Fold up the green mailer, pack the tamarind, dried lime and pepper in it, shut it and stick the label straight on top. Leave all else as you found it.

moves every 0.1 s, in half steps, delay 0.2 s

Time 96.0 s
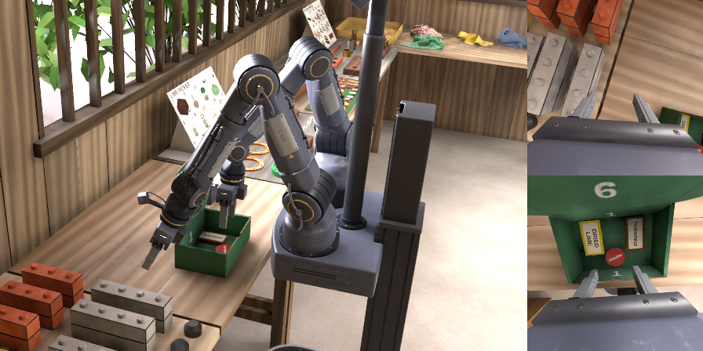C525 R486728664493600502528500596063e537608672 L440725604457590505512500599066e502603601

B484508502
B471513504
R505498497 B460518506
B451522507
B444525508
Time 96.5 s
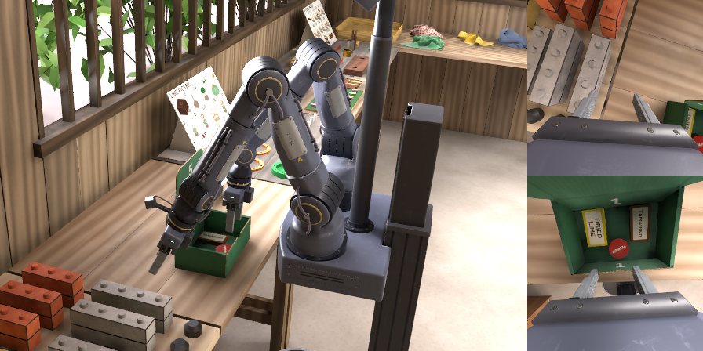C525 R495728656493600502527500596063e546608664 L449725596457590505511500599066e512602592

B442526509
B440528509
B441527508
B446525508
B452522507
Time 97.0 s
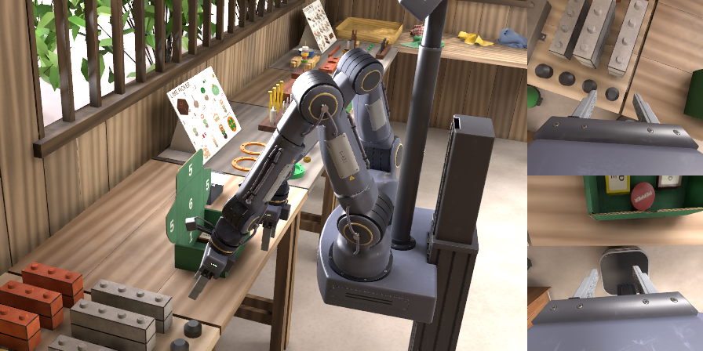C525 R523729630493600502524500597063e571608642 L479725568456590503508500600066e538603569

B462517506
B472512504
B484507502
hold
hold
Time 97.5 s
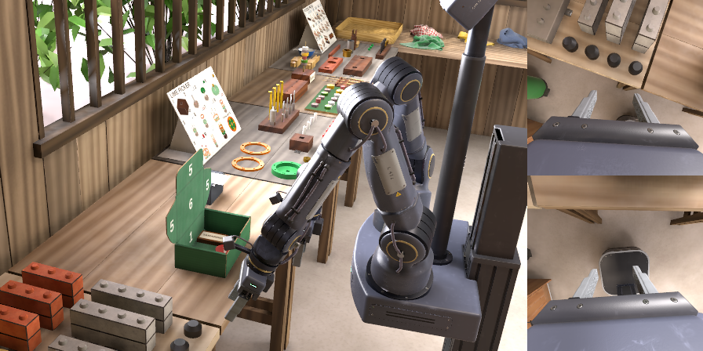C525 R537728619493600502522500598063e586608630 L494725556456590503506500600066e555603556

hold
hold
hold
hold
hold
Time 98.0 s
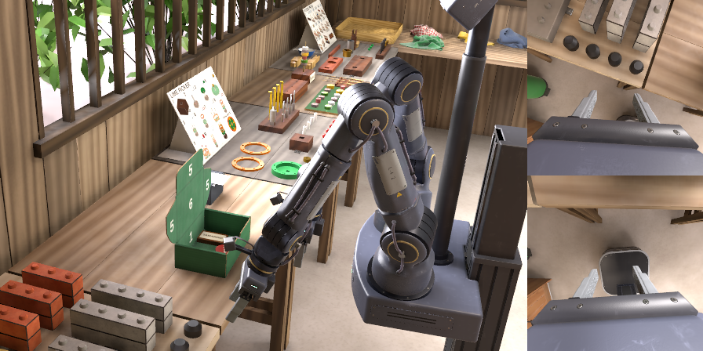C525 R536729619493600502522500598063e586608630 L493725556456590503506500600066e555603556

R484488543497484507477 L488488526502520502474
R464476584494466511500 L473478550503542504500
R454470604490458514500 L465472564503552504500
R454470604490458516500 L465470566505554503500
R456470601492458515500 L467470563505552503500
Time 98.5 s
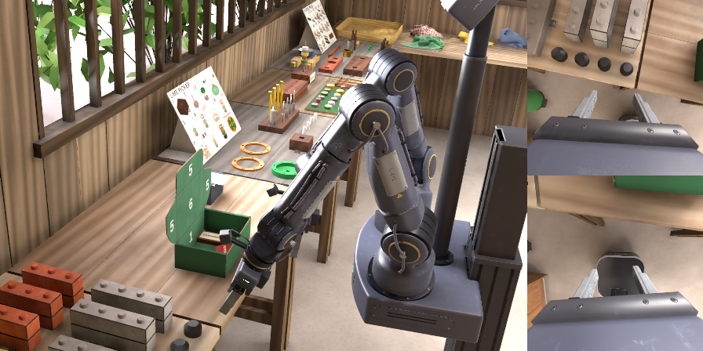C525 R528724635486599494499506600047e582603645 L487721566458589517534499594048e555603555

R458472599492458515500 L470472561505550503500
R456470601492458515500 L469472563505552503500
R456470603492458515500 L469472563505552503500
R460470599492458515500 L470472559505552503500e469514510
R458470603492458515500 L470472561505552503500
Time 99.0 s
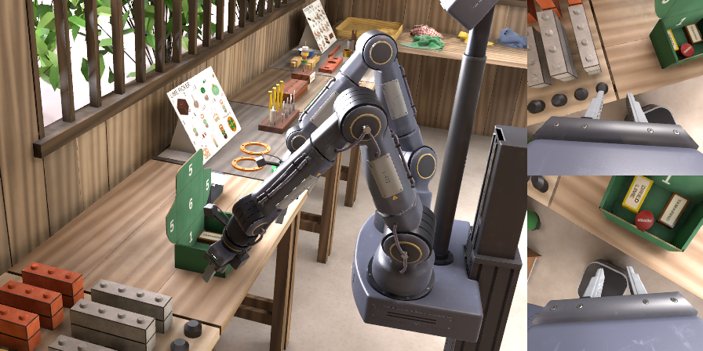C525 R518717658479596481465511593040e580601679 L480715580467587536570497572040e551605554

R458470603492458515500 L470472561505552503500
R458470601492458515500 L470474559505552503500
R460470599492458515500 L472474557507552503500
R460472599490458516500e483534553 L472474557507552503500
R460470601490458516500 L472472557505552503500
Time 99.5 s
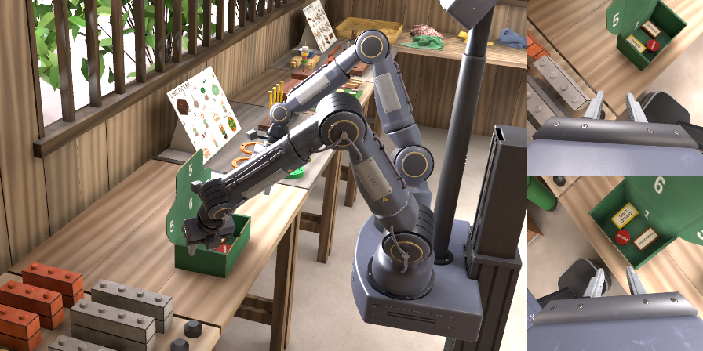C525 R506709684476591465431510572040e581607702 L471708596486585551595497531040e541610558

R462472598492458515500 L470474557505550503500
R462470598492458515500 L466476557505548503500
R455472597492460515500 L460478560505546503500
R439480582494466513500 L451486564505540503500
R422490562495472511500 L440494563502530502500
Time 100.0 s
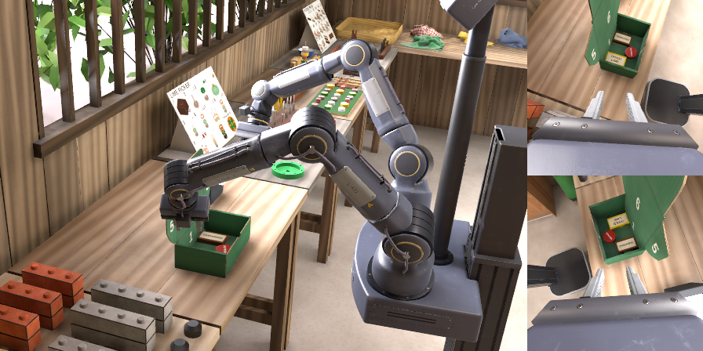C525 R495702710481584450409504541040e573619715 L462702611509583556599499486040e528622564

R404504534497482507500 L432506560502516502500
R402516506 L433514554502506502500
R431526482 L460524542
R468534472 L488534532
R491538469 L508536529
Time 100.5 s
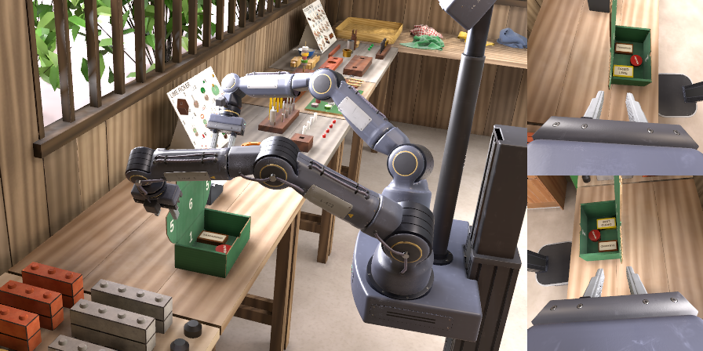C525 R473705718485582445404501527040e553643717 L447705626517582555596499471040e513645577

R495540468 L512540529
R494538473 L510538525
R495526480 L507526517
R498512488 L505512509
hold
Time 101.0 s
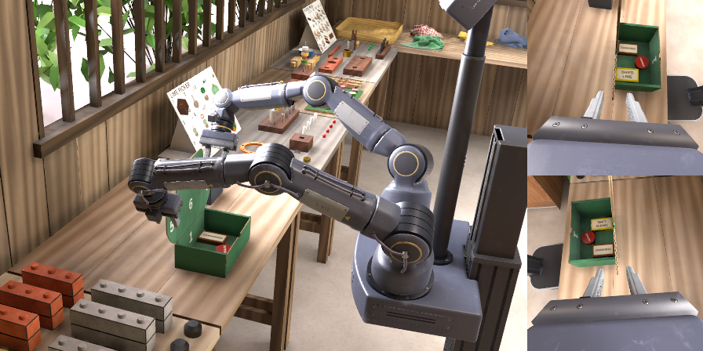C525 R471715711484582445404500528040e551644716 L448715634516582555596500472040e513647580

hold
R502498498
hold
hold
hold
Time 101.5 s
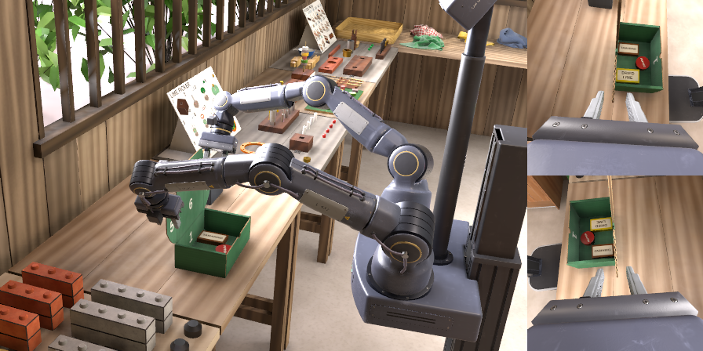C525 R471715711484582445404500528040e551644716 L449715634516582555596500472040e513647580

R502498498
L504498497
hold
R502498498 L502498498
hold
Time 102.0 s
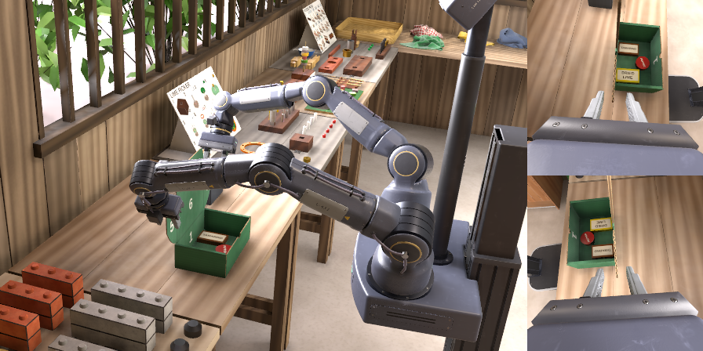C525 R471715711484582445404500528040e551644716 L449715633516582555596500472040e513647580

R502498498500500500460 L502498498500500500460
hold
hold
hold
hold
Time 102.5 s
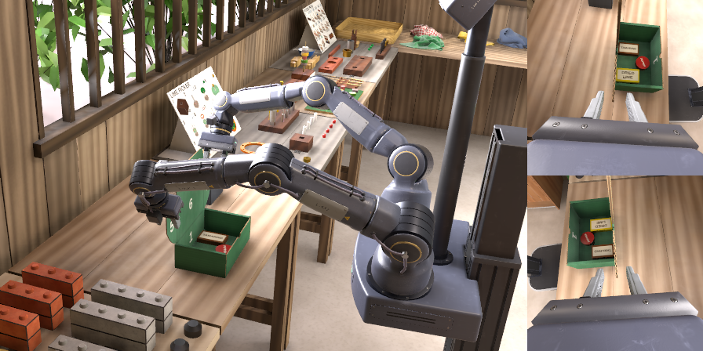C525 R471715710484582445404500528031e551645716 L449715633516582555596500472034e513647580

hold
hold
hold
R508498497500510500500 L508500499500490500500
R517498492500530500500 L516500498500468500500e525442492
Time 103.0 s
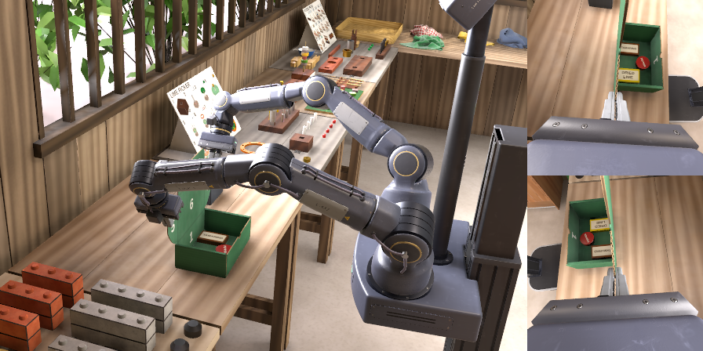C525 R471715710484582445404500528002e551644716 L448715633516582555596500472002e513647580

R524498486500548500500 L526500496500450500500
R528498482500558500500 L532500497500440500500
R527500480500560500500 L533500501500440500500
R527500476500562502500e544430471 L535500505500438500500
R524500472501562504500 L533502507500438502500
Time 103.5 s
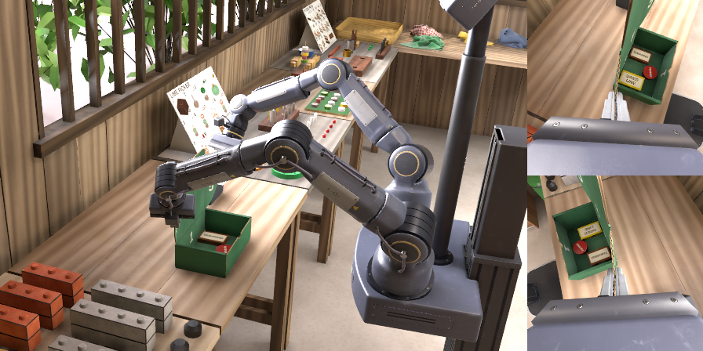C525 R476715708463582456423499564002e563627715 L454715633492581557599501514002e523627576

R522500471499562504500 L534502511501438504500
R520502469499562504500 L532502514501438504500
R516502467499560504500 L529502516502440502500
R511502466499560504500 L527504520502438502500
R507502465497560505500 L523504523504438501500
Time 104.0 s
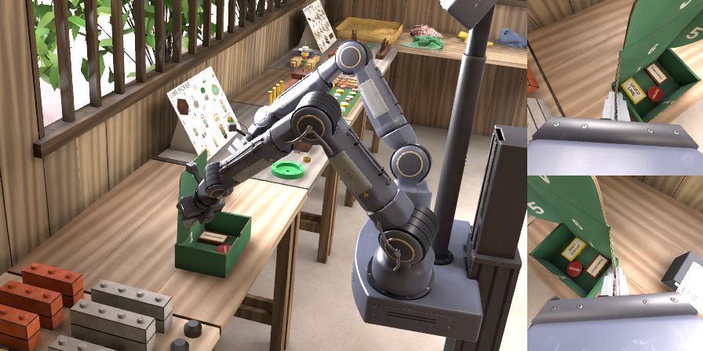C525 R482715701442580484471497596002e571613705 L462715636459580545576502565002e536614583

R505504465497560507500 L522506525505440503500
R503504465497560508500 L520508525505440505500
R506510471500552512500 L519510521508448511500
R511516478503534520500 L520518511509464519500e514514538
R518522485506518529500 L522524499510482529500e448508461
